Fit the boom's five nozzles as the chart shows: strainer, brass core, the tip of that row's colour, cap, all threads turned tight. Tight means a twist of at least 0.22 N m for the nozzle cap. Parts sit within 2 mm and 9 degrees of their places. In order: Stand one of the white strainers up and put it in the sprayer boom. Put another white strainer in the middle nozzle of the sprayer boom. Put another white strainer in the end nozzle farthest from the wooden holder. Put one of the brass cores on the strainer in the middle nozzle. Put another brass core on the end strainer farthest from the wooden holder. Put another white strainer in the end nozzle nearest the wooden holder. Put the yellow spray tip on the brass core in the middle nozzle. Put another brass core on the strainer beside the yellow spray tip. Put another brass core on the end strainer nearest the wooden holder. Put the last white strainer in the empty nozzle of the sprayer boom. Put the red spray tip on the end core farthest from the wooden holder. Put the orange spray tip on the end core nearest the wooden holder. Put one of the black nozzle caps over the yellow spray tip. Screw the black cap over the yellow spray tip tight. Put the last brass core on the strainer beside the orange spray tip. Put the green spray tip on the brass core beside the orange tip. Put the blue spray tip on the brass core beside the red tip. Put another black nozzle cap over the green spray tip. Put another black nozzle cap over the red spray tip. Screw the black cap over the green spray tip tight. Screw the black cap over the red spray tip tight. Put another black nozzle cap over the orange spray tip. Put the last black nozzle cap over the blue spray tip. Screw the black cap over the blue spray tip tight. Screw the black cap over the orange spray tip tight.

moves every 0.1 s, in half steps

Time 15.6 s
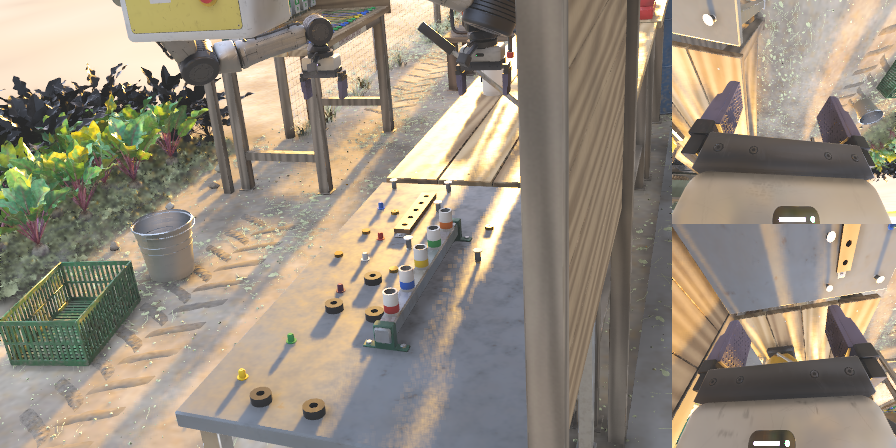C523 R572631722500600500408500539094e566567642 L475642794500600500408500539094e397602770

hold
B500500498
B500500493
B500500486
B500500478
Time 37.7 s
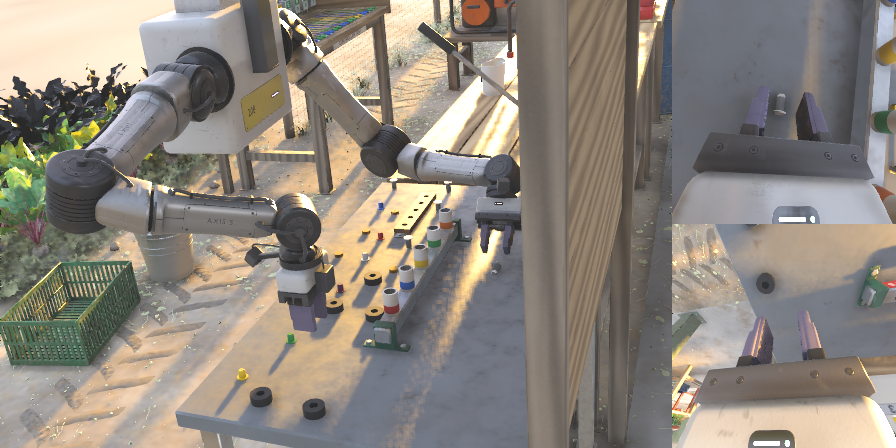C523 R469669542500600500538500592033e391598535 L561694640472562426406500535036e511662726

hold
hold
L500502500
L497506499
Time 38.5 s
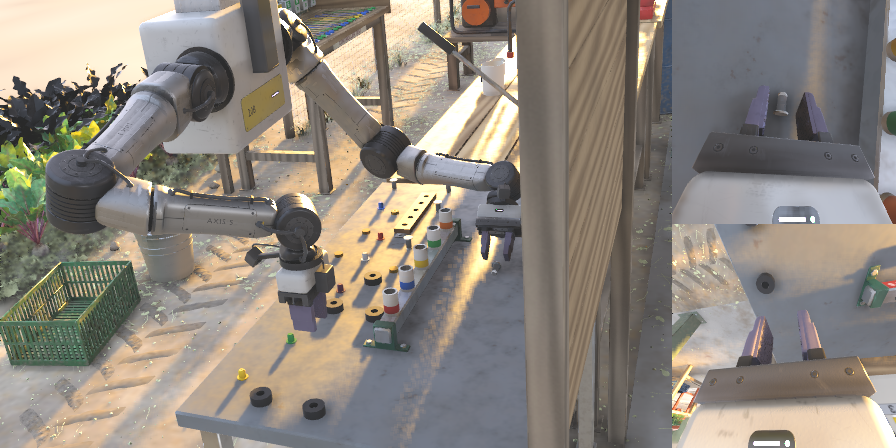C523 R469669542500600500538500592033e391598535 L561699640472562426406500535036e510662725

L500528500
L500522500
L500514500
L500510500
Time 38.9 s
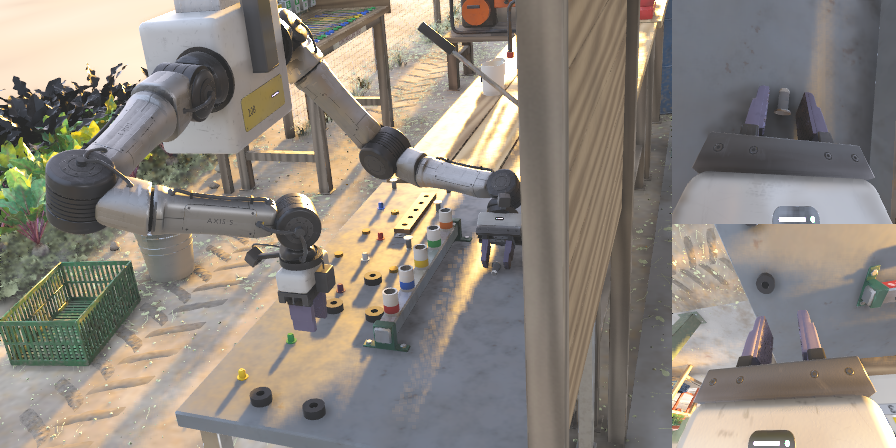C523 R469669542500600500538500592033e391598535 L561703640472562426406500535036e510662724

L500504500
hold
L501500502500500500481
hold
hold
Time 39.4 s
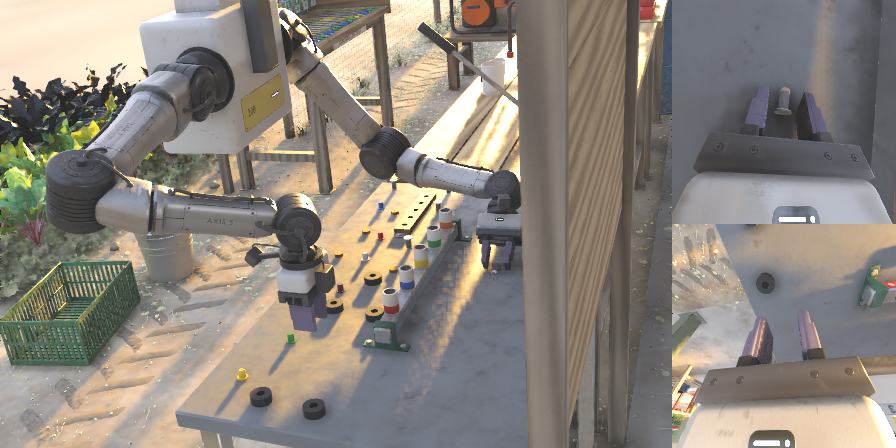C523 R469669542500600500538500592033e391598535 L561703640472562426406500535036e510662724

hold
hold
hold
hold
hold
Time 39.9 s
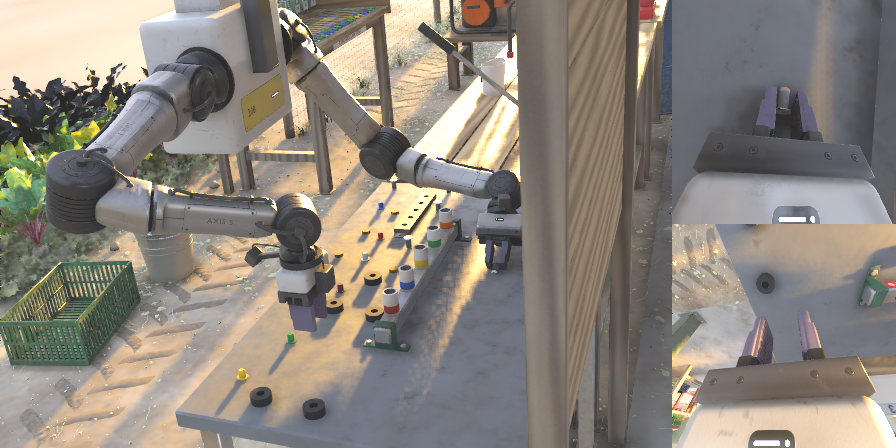C523 R469669542500600500538500592033e391598535 L561703640472562426406500535020e510662724

L500488500500500500496
L500472500502500499500
L500452500507500497500
L499444498517500494500
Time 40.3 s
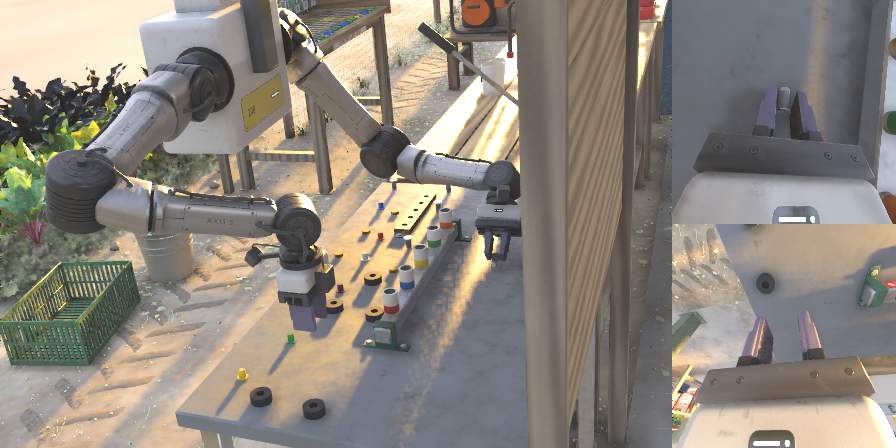C523 R469669542500600500538500592033e391598535 L561698640473563428406500535020e510662725

L499462498547502483500
L500488500579504470500
L502502499595504463500
L501504502596502460500
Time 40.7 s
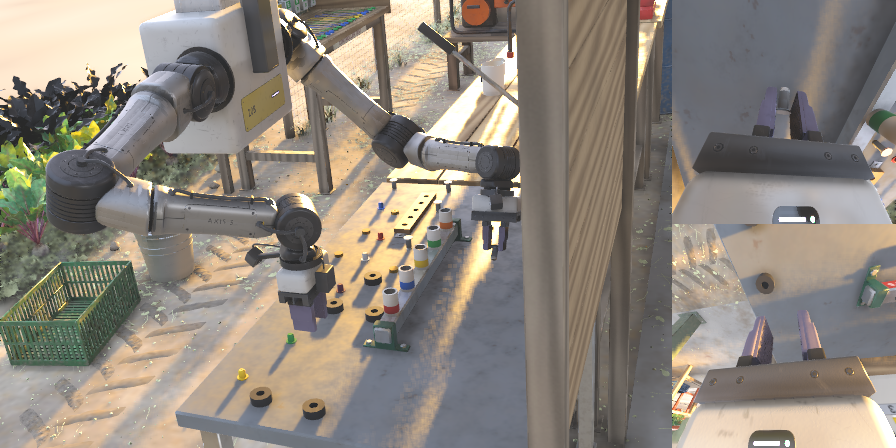C523 R469669542500600500538500592033e391598535 L561694640486593466407500537020e518655721

L501504506596502460500
L501502506594502461500e518440395
L503506503583502466500
L503516501567500474500
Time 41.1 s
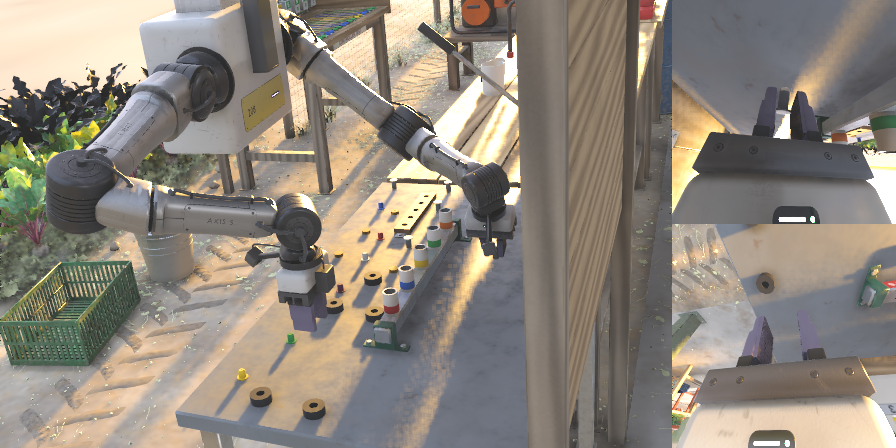C523 R469669542500600500538500592033e391598535 L562695641515592536407500538020e522644701

L499524503539500484500
L499528503515502493500
L502526504
L500520500500500500500
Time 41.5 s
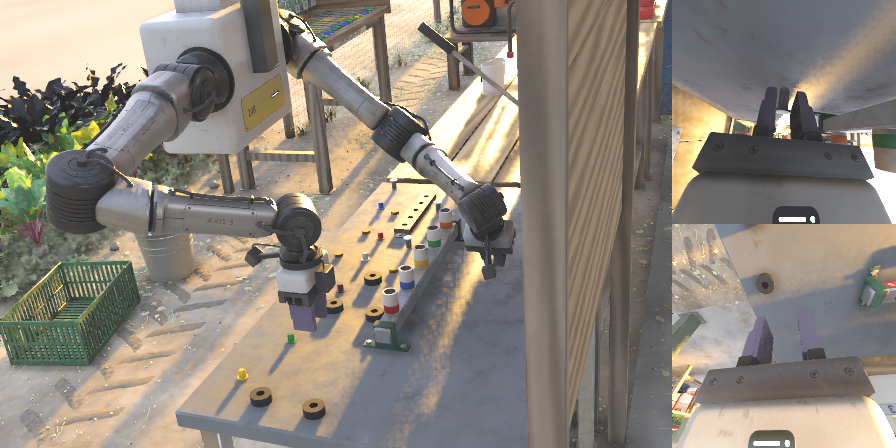C523 R469669542500600500538500592033e391598535 L562700642520586546408501538020e518641692

L499514498
L499512498
L500508500
L500506500
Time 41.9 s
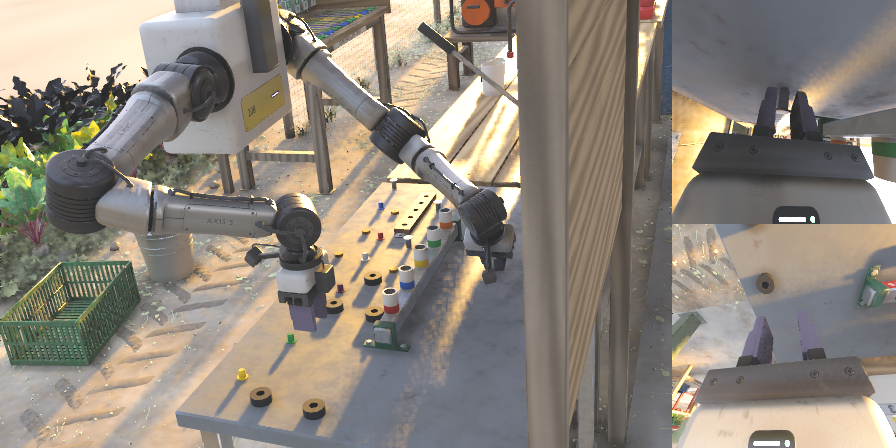C523 R469669542500600500538500592033e391598535 L561702641520586546407501538020e517641691

hold
L500504500500500500516
hold
hold
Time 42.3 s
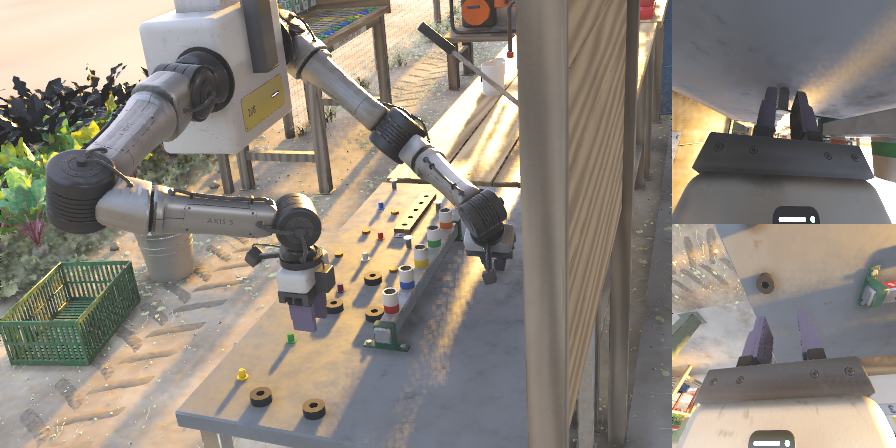C523 R469669542500600500538500592033e391598535 L561702641520586547407501538020e517641690

hold
hold
hold
hold
hold
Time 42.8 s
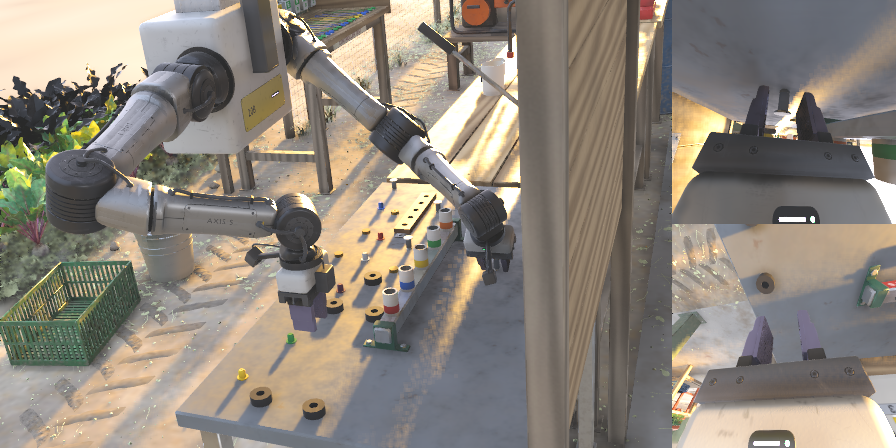C523 R469669542500600500538500592033e391598535 L561703641520586546407501538036e517641690

R502502499 L498482501498502501497
R502504499 L500464500498506501500
L504452500494528505500e531500548
L506454499488554508500e539502570
